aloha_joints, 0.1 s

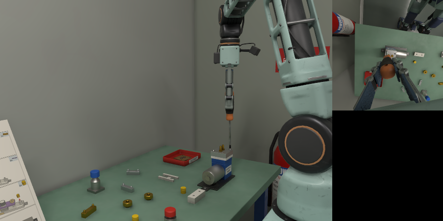R joints 12 13 -37 93 8 77 105, 352 -309 267, 0 0 -100, -41 91 0, 30. Torso joints 376. Base. Camera -69 605 402, 59 -79 -16, -80 -60 -2
[0.217, 0.222, -0.651, 1.632, 0.139, 1.336, 1.831, 0.22, 0.376, 0.000, 0.000, 0.000]

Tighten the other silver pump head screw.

[0.136, 0.250, -0.752, 1.626, 0.167, 1.335, 2.322, 0.15, 0.374, 0.000, 0.000, 0.000]
